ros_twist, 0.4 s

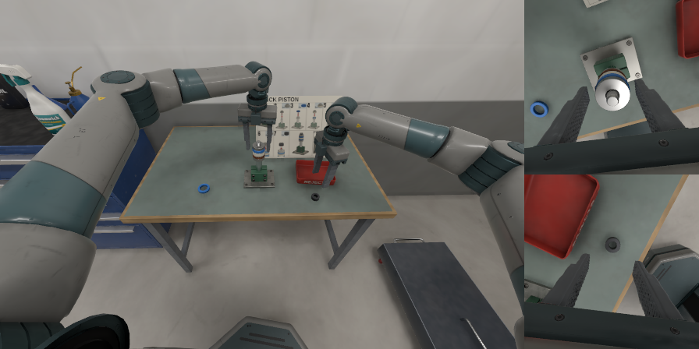R 649 -137 910, 0 0 -100, -92 -40 0, 66. L 724 112 968, 0 0 -100, -1 -100 0, 70. Base. Head 8 45. Camera 138 11 1417, 69 10 -71, 14 -99 0

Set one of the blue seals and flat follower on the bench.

right_twist: {linear: {x: 0.000, y: 0.000, z: 0.000}, angular: {x: 0.00, y: 0.00, z: 0.00}}
right_gripper: {position: 0.072}
left_twist: {linear: {x: -0.002, y: 0.001, z: 0.012}, angular: {x: 0.00, y: 0.00, z: 0.00}}
left_gripper: {position: 0.037}
cmd_vel: {linear: {x: 0.000, y: 0.000}, angular: {z: 0.000}}
head: {pan: 0.00, tilt: 0.00}
